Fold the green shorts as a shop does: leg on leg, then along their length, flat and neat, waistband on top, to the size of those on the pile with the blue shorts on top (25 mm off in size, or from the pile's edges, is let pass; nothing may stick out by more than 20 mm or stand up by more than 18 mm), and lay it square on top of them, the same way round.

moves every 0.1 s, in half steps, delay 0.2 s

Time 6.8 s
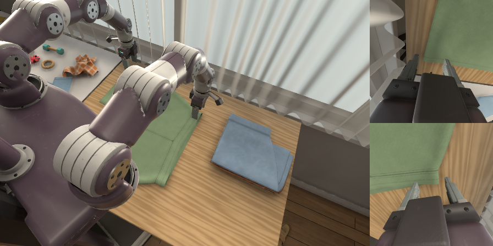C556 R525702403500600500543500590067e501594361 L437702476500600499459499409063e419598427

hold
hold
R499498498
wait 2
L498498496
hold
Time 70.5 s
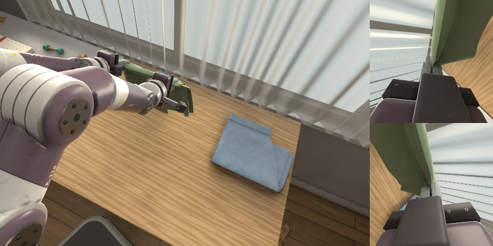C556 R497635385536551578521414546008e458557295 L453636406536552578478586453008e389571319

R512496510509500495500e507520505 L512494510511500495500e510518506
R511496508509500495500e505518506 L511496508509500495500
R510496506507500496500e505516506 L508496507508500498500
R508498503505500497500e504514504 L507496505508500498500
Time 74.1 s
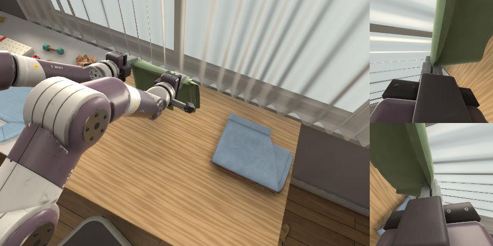C556 R504635390539538584516407534008e462564297 L460635411539538584484592466008e394576322

B504482506
B507474509
B509466512
B511458514
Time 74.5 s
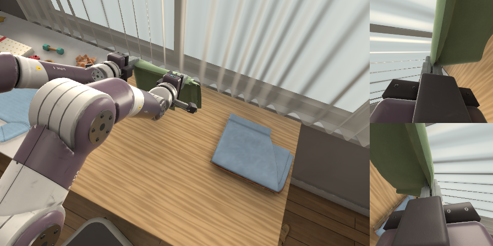C556 R507635390538538585515407534008e465564296 L462635410538538584484592465008e397576320

B513452517
B514446519
B515441520
B517438521
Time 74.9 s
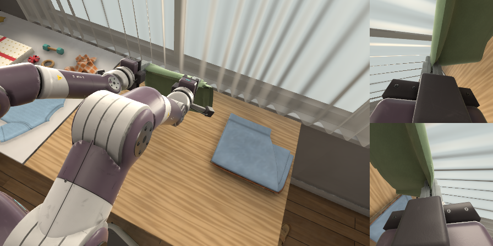C556 R518635387534538586514407535008e479564292 L473635405534538586486592465008e411576314

B518434523
B518433523
R503498496 B518432523
B519431524
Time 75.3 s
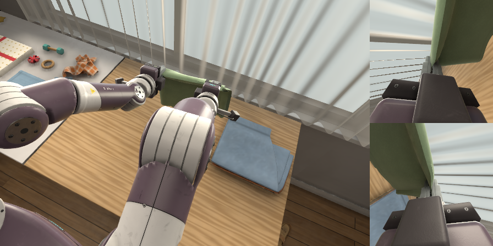C556 R535635383528538588512407536008e501564286 L488635398528538588488592464008e431576303

B518433523
B518435522
B517438522
B515443520
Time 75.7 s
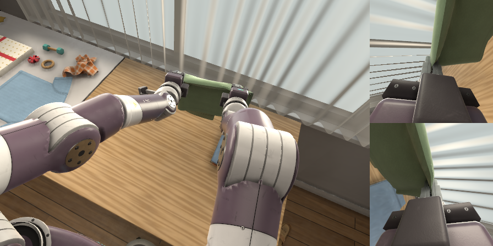C556 R553635381522538590509407537008e526564282 L505635393522538590490592463008e455576294

B514448518
B512453516
B510460514
B509467511
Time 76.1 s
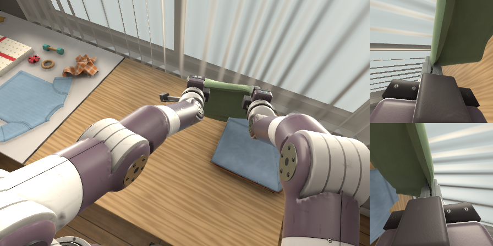C556 R568635380516538591507407537008e547564279 L520635389516538591492592463008e476576287

B507475508
B504483506
B502491504
hold
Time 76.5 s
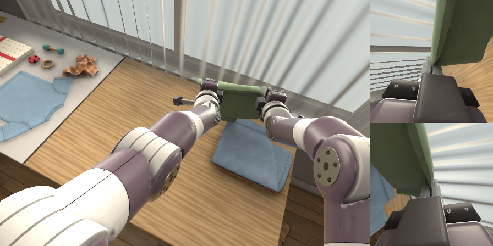C556 R577635380514538592506407537008e560564278 L528635387514538591494592462008e488576284

hold
hold
hold
hold
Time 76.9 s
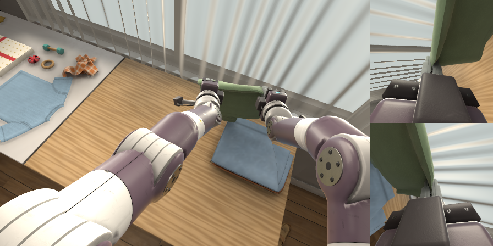C556 R576635380513538592505407537008e562564278 L527635387513538592494592462008e490576283

hold
hold
hold
hold
